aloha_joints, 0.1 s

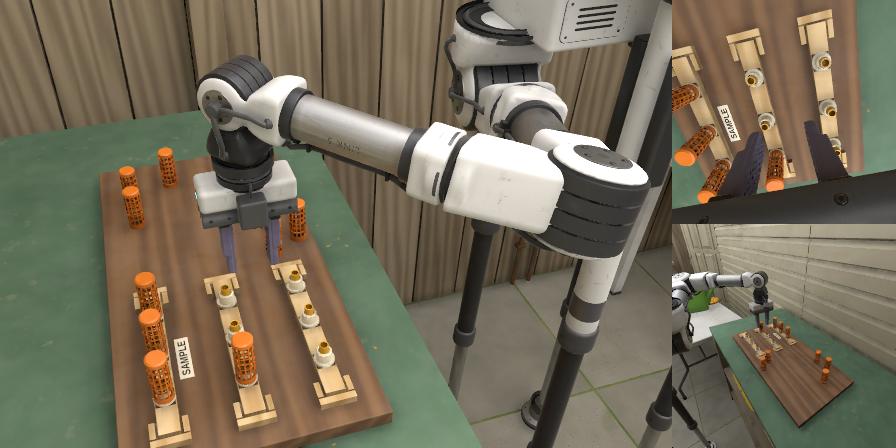R joints -79 100 78 123 76 95 44, 616 112 151, 0 1 -100, -100 -1 0, 41. Torso joints 629. Base. Camera 708 753 702, -24 -75 -62, -95 30 0
[-1.385, 1.741, 1.363, 2.147, 1.322, 1.651, 0.773, 0.37, 0.629, 0.000, 0.000, 0.000]

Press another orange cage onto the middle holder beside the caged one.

[-1.316, 1.754, 1.368, 2.251, 1.304, 1.613, 0.603, 0.37, 0.629, 0.000, 0.000, 0.000]
